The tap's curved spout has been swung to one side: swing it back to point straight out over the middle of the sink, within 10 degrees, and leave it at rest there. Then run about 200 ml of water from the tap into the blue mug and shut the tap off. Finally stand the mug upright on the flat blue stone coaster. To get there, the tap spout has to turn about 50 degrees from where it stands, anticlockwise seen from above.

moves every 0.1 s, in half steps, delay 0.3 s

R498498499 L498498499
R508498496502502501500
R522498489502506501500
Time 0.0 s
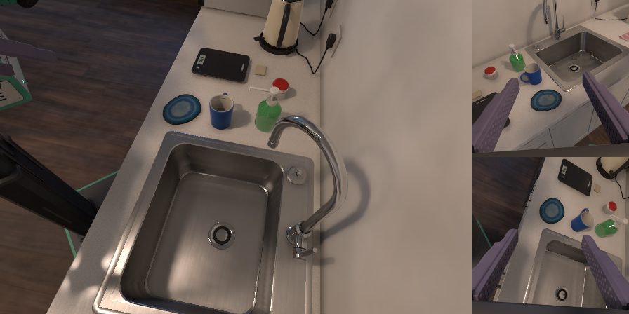C559 R423573332527570566594466498080e387596268 L409569429570538439434502425080e333610467

R546494478505512503500 L497500501
R570492468507518505500
R589492459508522506500
R598490456511526505500
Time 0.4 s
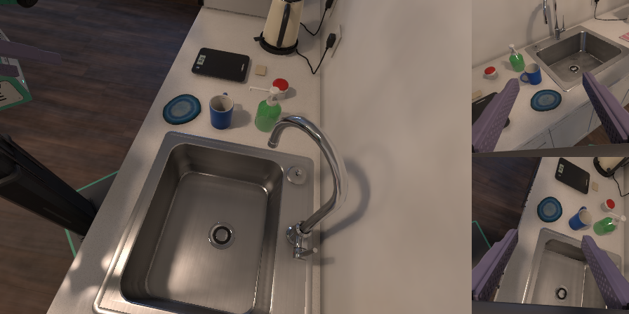C559 R426572330528569566594467495080e387596268 L409569429570538439434502425080e333610467

R604490454511530505500
R605490456510532507500
R603492459510532507500e530478499
R600492464510534507500e533482501
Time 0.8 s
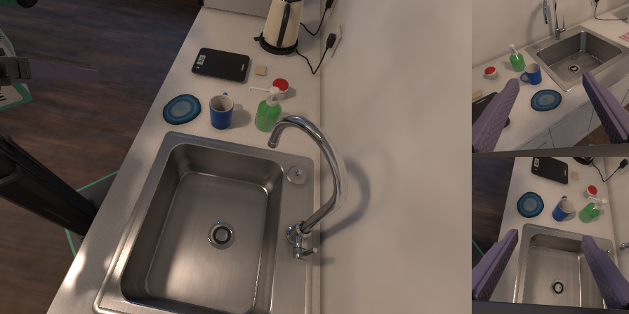C559 R445571322536566566593472477080e389593267 L409569429570538439434502425080e333610467

R595494470510536507500
R588494473510536507500
R582496476510536507500
R577496480510538507497
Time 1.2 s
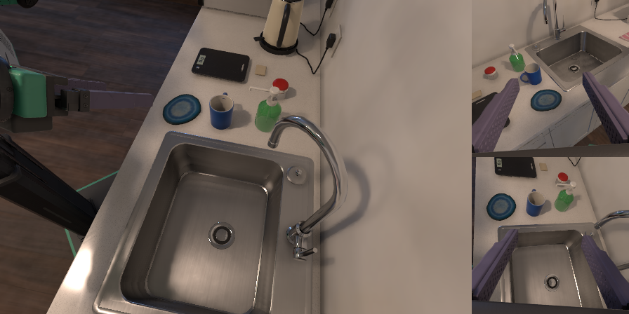C559 R467569313546564562587481455080e395588267 L409569429570538439434502425080e333610467

R572496486510538507500
R567498490510538507496
R561500493509538508500
R556500497509536508500
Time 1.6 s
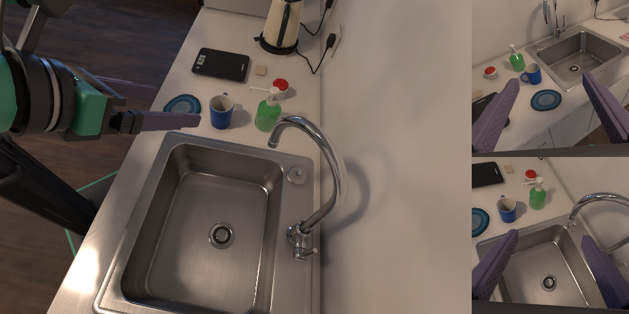C559 R485569309557563553574490433080e401583268 L409569429570538439434502425080e333610467

R549500499509536508500
R545500502509538508497
R541502504509538508500
R538502509508536510500
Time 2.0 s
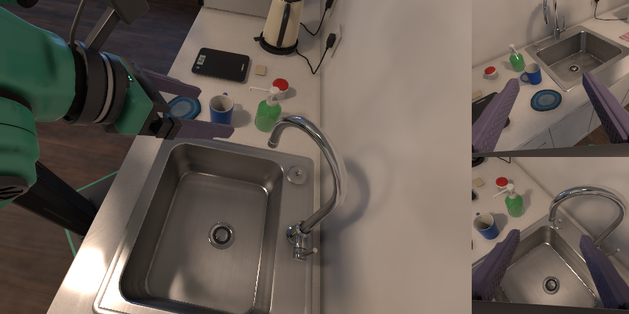C559 R498570307564564541554500416076e407580269 L409569429570538439434502425080e333610467

R534504511506536509500
R531504511506536509500
R527504514508536510500
R523506516508536510496
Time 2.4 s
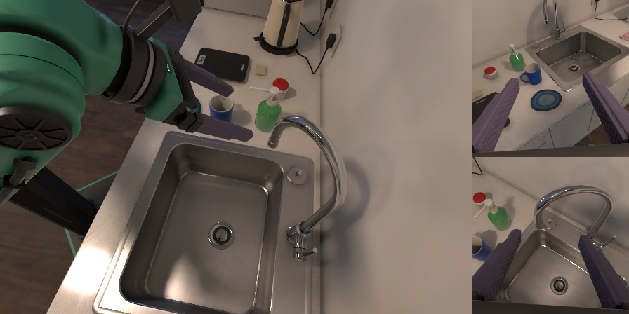C559 R507571308568568528530509405073e414577272 L409569429570538439434502425080e333610467

R520508516508536510500
R519506515506536509495
R519506518505536511500
R518506520507536512500
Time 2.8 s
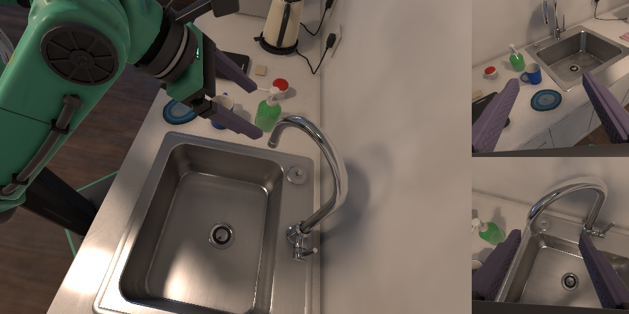C559 R514573311568572513503515401073e423576277 L409569429570538439434502425080e333610467

R518508520507536512500
R519508518508536510500
R518508520506534509500e535484548
R518506520505534511496e529476549
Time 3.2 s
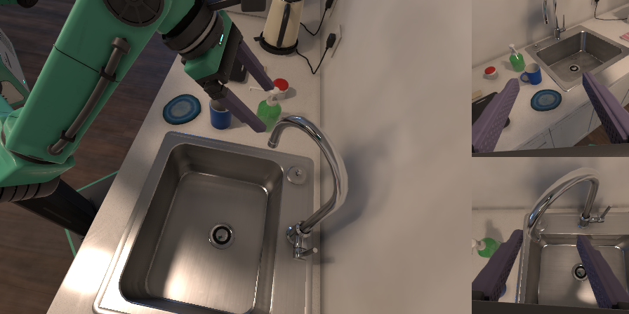C559 R519575315564577500476520405068e432575285 L409569429570538439434502425080e333610467

R518506520505536511500e531476557
R519508522508536510494
R521512522508536510500
R524518521506534509497
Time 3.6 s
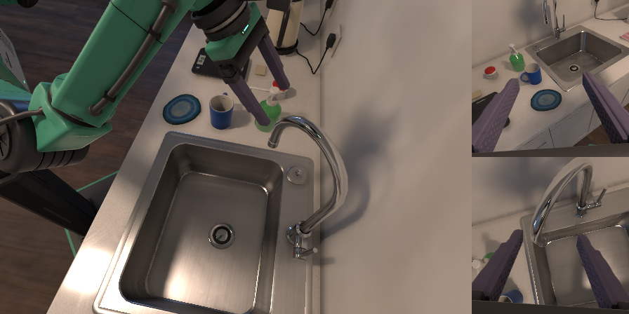C559 R523577319555583488451521416068e439571296 L409569429570538439434502425080e333610467

R528534512504528508500
R532554500502518504500
R534562489502508501500
R530562484501502498497
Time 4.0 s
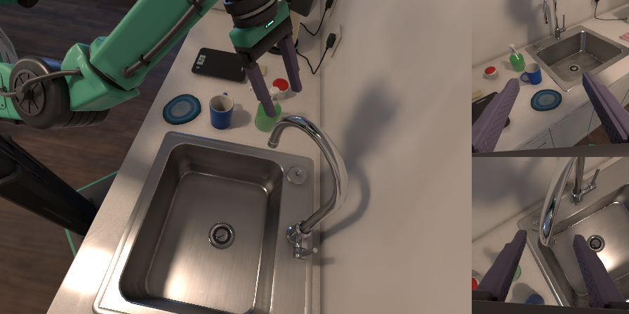C559 R529581324544587480429520432059e445566309 L409569429570538439434502425080e333610467

R523550484501500498500
R515534489
R505518496
hold
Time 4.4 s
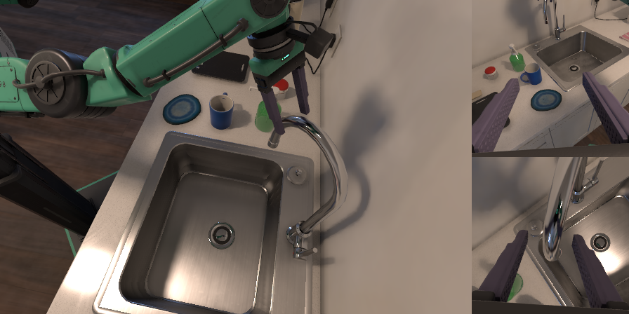C559 R536594322541588478425519437056e447568315 L409569429570538439434502425080e333610467

hold
R496498499500500500467
R497498498
hold
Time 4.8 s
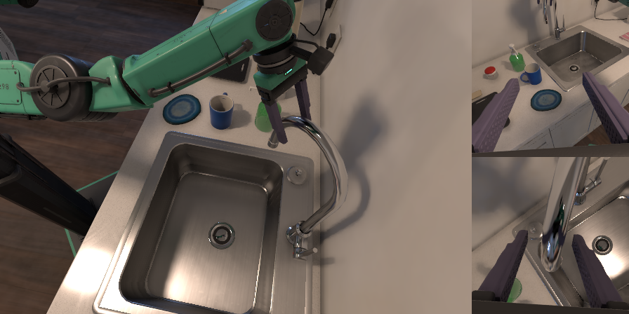C559 R537597321541588478425520437056e447569314 L409569429570538439434502425080e333610467

hold
hold
hold
hold
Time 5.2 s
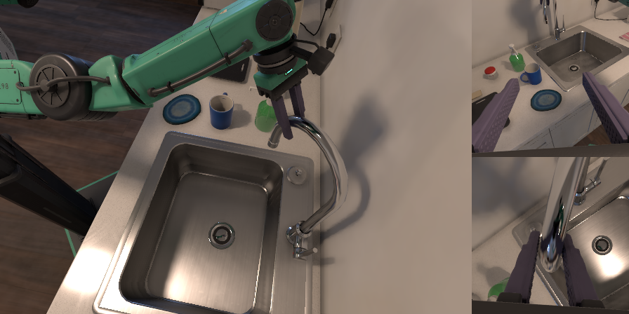C559 R538597321541588478425519437023e447569315 L409569429570538439434502425080e333610467

hold
R494496501
R493494500
hold
R494496501
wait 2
R488498497500494500500
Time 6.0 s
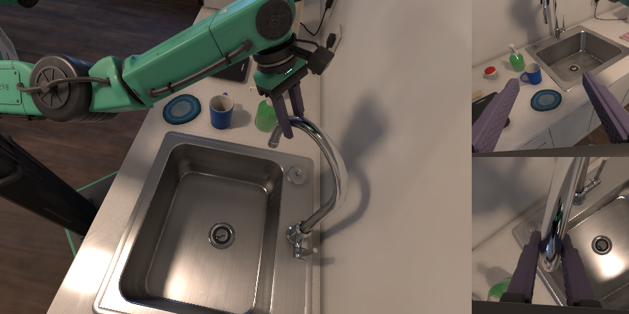C559 R537597321541588478425519437023e447569314 L409569429570538439434502425080e333610467

R480498494500486500500
R471498485500478500500
R464498478500472500500
R459498472500468500500
R458498469502466501500 L497498498
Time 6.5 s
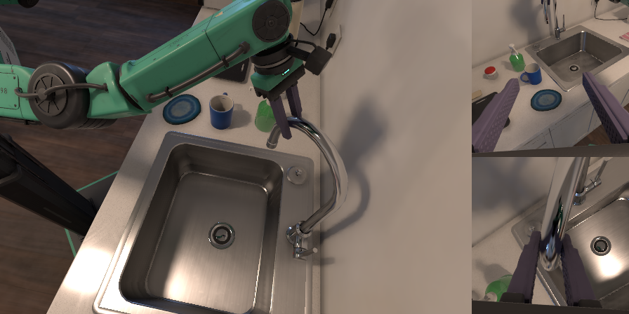C559 R536597320542588480428519434023e446571311 L409569429570538439434502425080e333610467

R460500466502464501500
R464500464500462500500
R468500461500464500500
R469500460500464500500
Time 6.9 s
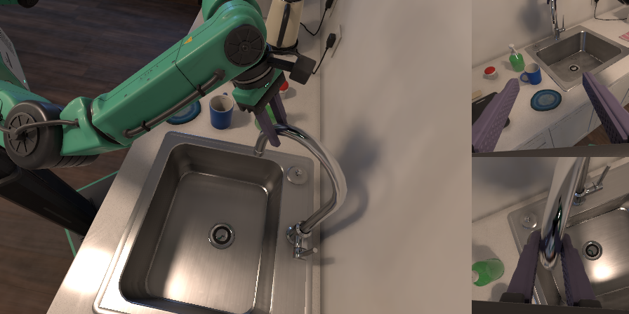C559 R528597315546588490445520419023e441576297 L409569429570538439433502425080e333610467

R472498459500464500500
R476498457500464500500
R480498458502468501500
R483498462500472500500
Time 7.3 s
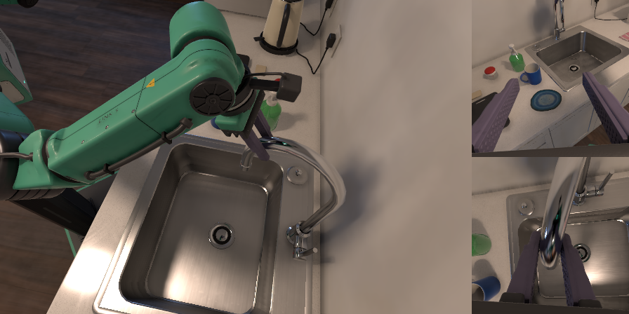C559 R522597308547588502468519407023e433577286 L409569429570538439433502425080e333610467

R487498469500476500500
R491500474500482500500
R494500484500488500500
R495500489500492500500
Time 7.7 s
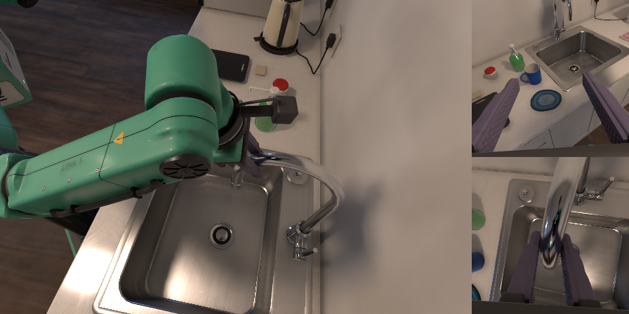C559 R518597300545588514491520402023e427577281 L409569429570538439433502425080e333610467

hold
hold
hold
R497498501500500500533
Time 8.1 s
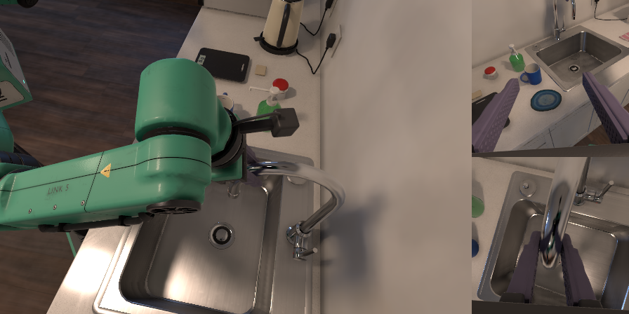C559 R516597296544588518502520402023e426577280 L409569429570538439434502425080e333610467

hold
hold
hold
hold
hold
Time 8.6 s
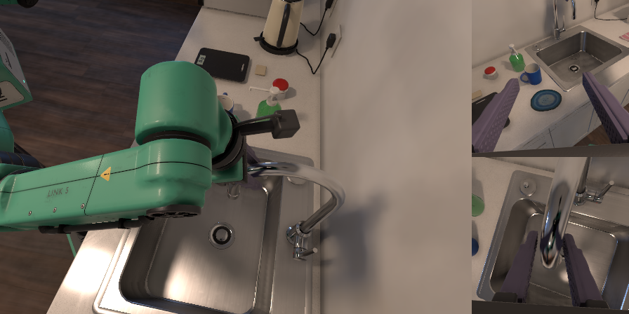C559 R517597295543588519502520402047e426577280 L409569429570538439434502425080e333610467

R488494499
R474486499
R452472499
R430456503
R425462521497496501500
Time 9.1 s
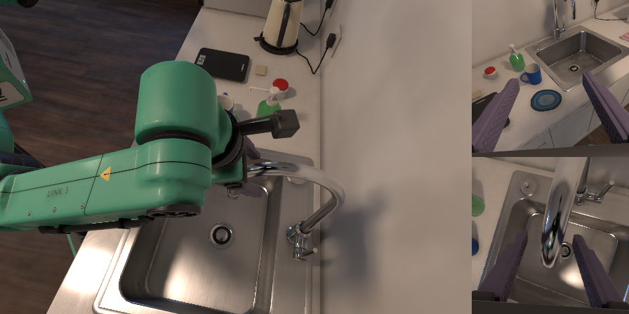C559 R516597296543588519502520402056e426577280 L409569429570538439434502425080e333610467

R437482556496490502500
R462506588493486503500
R484524605492484504500
R495534610492482504500
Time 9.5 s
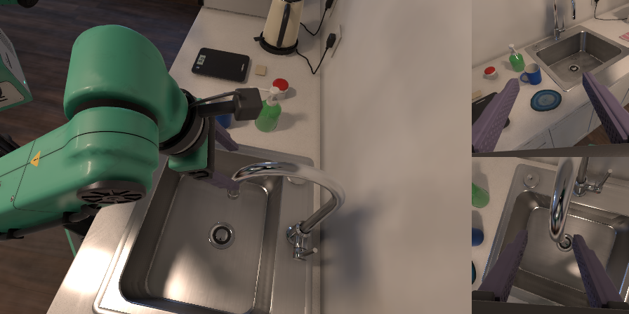C559 R504590297544588518503519402056e418575275 L409569429570538439433502425080e333610467

R494536608493480503500
R492538604493482503497
R490542600493484503500
R492548596492484502494
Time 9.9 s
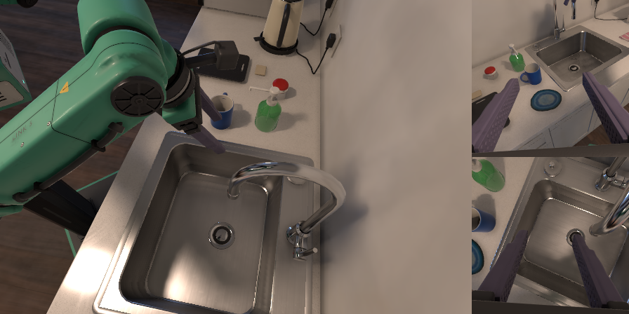C559 R500594317540590517513513402056e421576276 L409569429570538439434502425080e333610467

R495554596493484500500e539514539
R496560594494484501496e538510540 Le500500500
R495566589494484501500
R496566584494486501496
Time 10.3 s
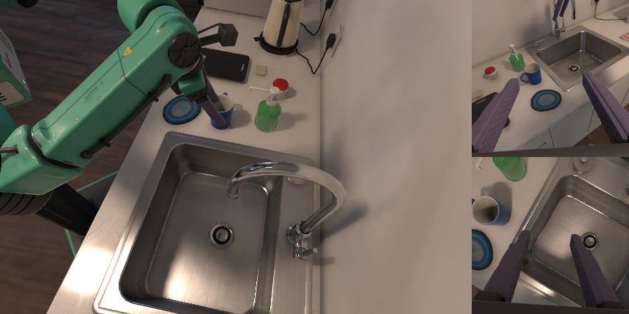C559 R499604339536592517525508404050e430578283 L409569429570538439434502425080e333610467

R494568580494486501500
R496564573494488501497
R496554563496490499500
R496540548498492499500
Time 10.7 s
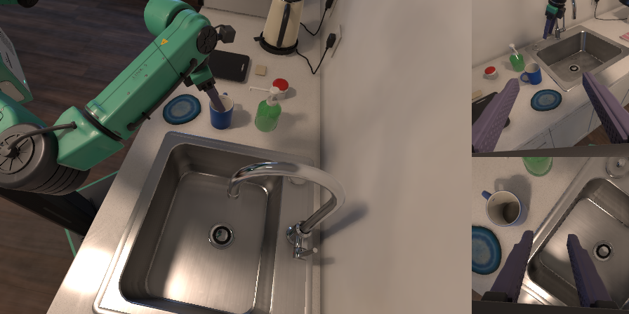C559 R498618358532593516536503407042e438581292 L409569429570538439434502425080e333610467

R497526529498494499500
R497514515
R497504505500498500500
hold
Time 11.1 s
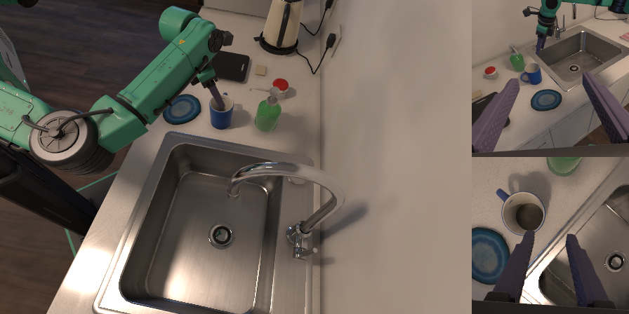C559 R498630372531594515543500410039e443585301 L409569429570538439434502425080e333610467

hold
hold
hold
hold
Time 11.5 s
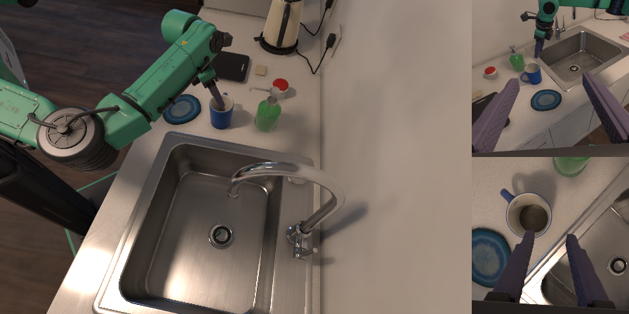C559 R498632374530594515545500410039e444586303 L409569429570538439434502425080e333610467

R499498497
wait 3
R503516502
R510534507
R518556512
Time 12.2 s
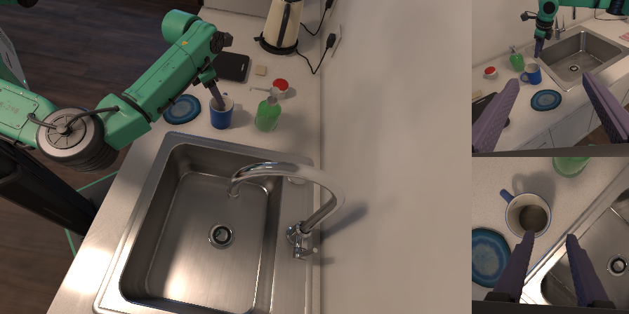C559 R498632374530594515545500410039e444586303 L409569429570538439434502425080e333610467

R521572515501500498500
R523572513
R519562511
R512544508
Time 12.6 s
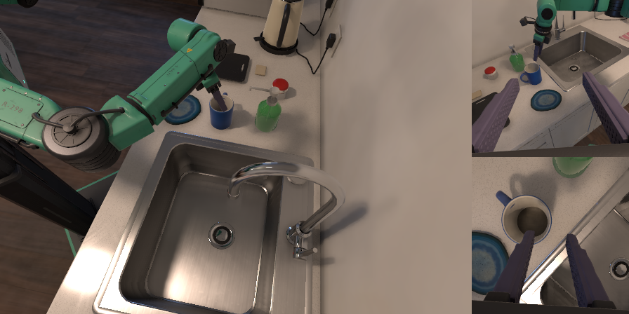C559 R500639375530594515545500411039e445588305 L409569429570538439434502425080e333610467

R507528505
R502514501
hold
hold
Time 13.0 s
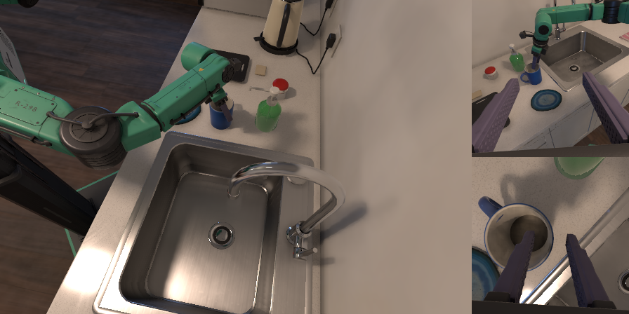C559 R505652378530594515545500410039e445593309 L409569429570538439434502425080e333610467

R498496499500500500461
hold
hold
hold
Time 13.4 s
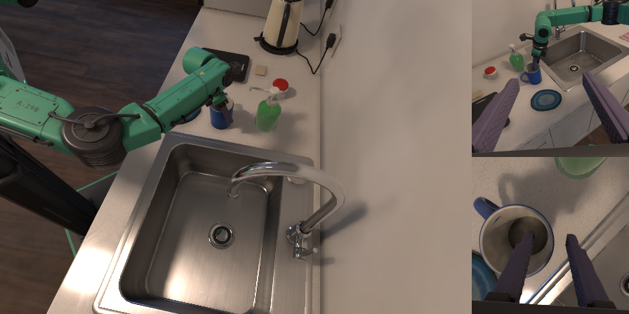C559 R505654378531594515545500410039e445593310 L409569429570538439434502425080e333610467

hold
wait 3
R498486499
R498472499
R497456501
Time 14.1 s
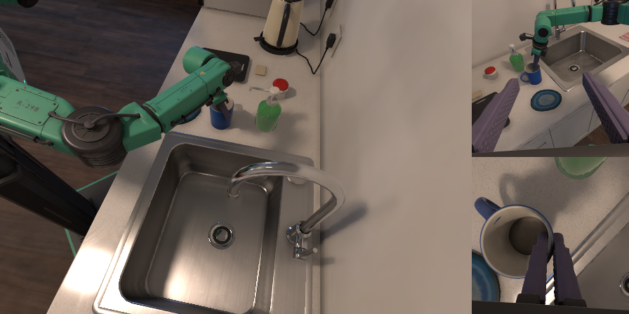C559 R505654378530594515545500410006e445593310 L409569429570538439434502425080e333610467

R496450499503500499500
R497458498
R498470499
R497484501
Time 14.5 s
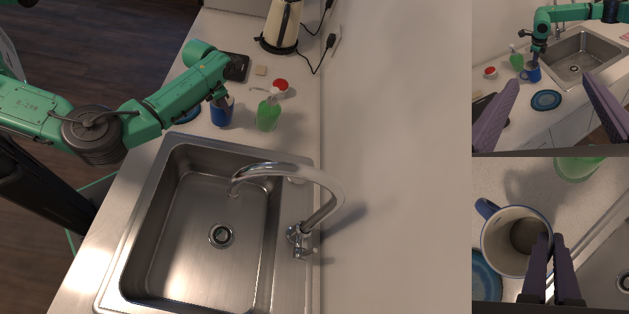C559 R505648378531594515545499411006e446592310 L409569429570538439434502425080e333610467

hold
hold
hold
R495496482500504500500
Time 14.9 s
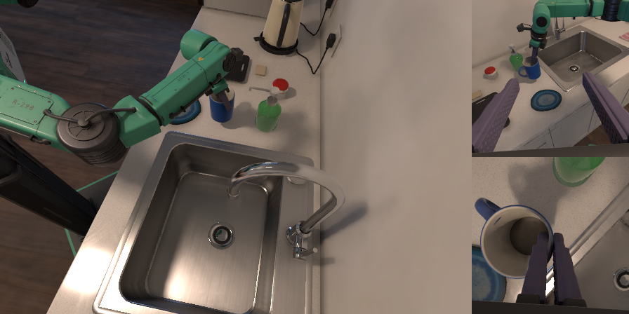C559 R505644378531594515545500411006e446590309 L409569429570538439434502425080e333610467

R492496463502508501500
R489496434503514499500
R488498412500518500500
R486498396500522500500
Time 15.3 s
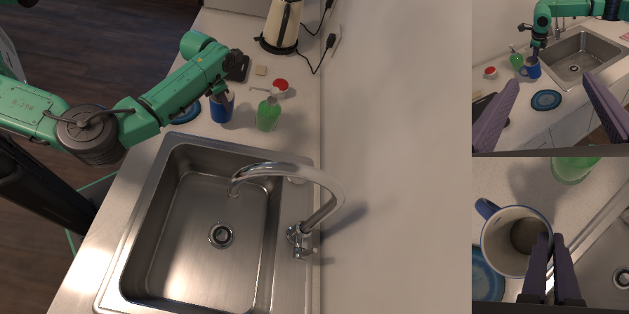C559 R505644376531594514543500410006e446590308 L409569430570538439434502425080e333610467

R484498392502526501500
R483498389501526503500
R483500389499526502500
R485510391500526500500
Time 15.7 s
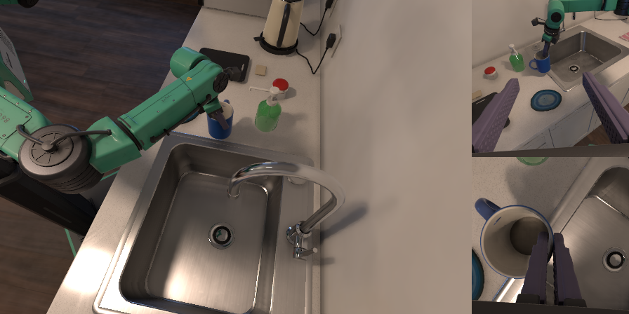C559 R503644357533594511530500405006e440588295 L409569429570538439433502425080e333610467

R488526397500524500500
R492550412499522502500
R497572430499520502500
R501590450500516500500
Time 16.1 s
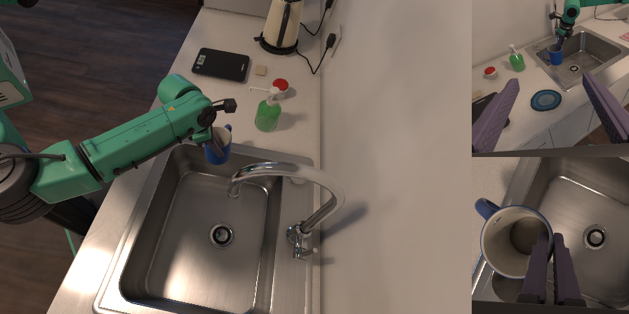C559 R500646334535594505511501401006e429582282 L409569429570538439433502425080e333610467

R503596461500512500500
R503594456500510500500
R506586446501510498500
R508570428501510498500
